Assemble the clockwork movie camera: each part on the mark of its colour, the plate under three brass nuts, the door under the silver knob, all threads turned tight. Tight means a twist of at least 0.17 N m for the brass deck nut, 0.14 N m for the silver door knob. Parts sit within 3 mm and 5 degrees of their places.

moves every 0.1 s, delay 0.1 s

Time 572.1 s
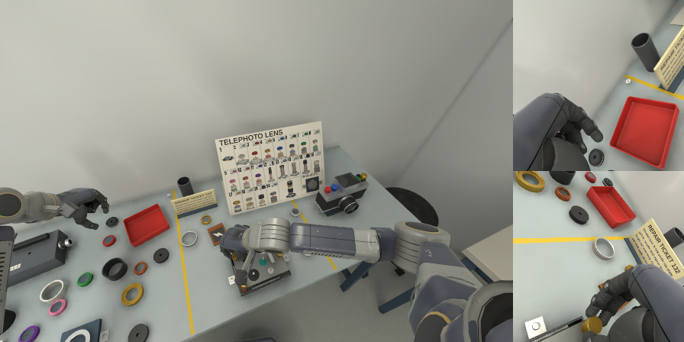C545 R482657315501600500413501549012t515533624i524560625m505559625r491540559l479540554e583605297 L387627331500600500494500400021t515478625i515428626m506456574r490460566l479461560e390614238

Rr499501498l500501498
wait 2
Rt502527489r500501499l500501499
hold
R500499499500501500500
R500499500500508500500r500501499l500500499
R501499500500516501500
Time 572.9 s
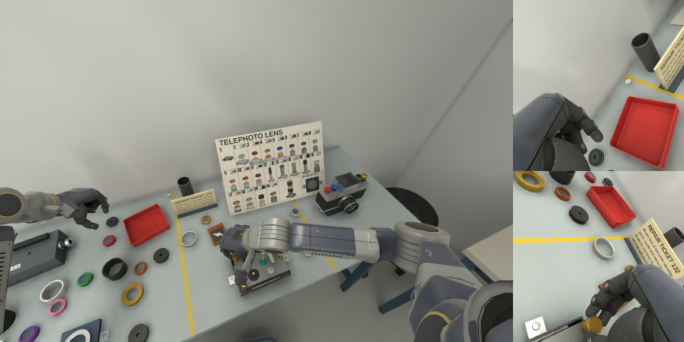C545 R481657316501600500414501551012t515533624i524560625m505559625r490541557l478542552e582607296 L387627331500600500494500400021t515478625i515428626m506456574r490460566l479461560e390614238

R501499499500519501500t504531487i498485495m500485493r500502499
R501499500500520500500t505534484i497483493m500483491
R500499500500520499500t507536483m499482491
R501499499501520500500t508537481i496483492m498481490e484514492
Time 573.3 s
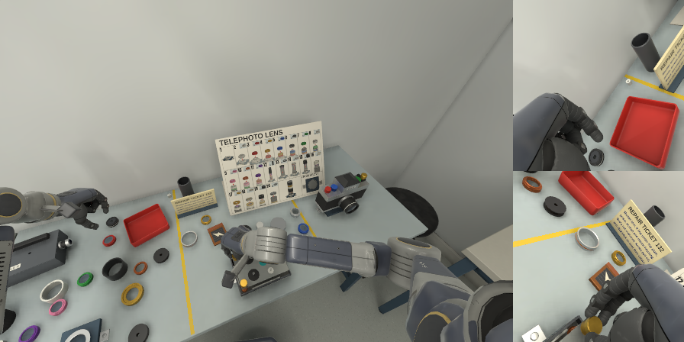C545 R481657316500600499432500573011t511533624i524558625m507560625r490543556l478541551e577615290 L387627331500600500494500400021t515478625i515428626m506456574r490460566l479461560e390614238

R501499500501519500500t510537482
R501499501500518500500t511536482i496482492m504485492
R501499501500512500500
Ri496480491m504488493
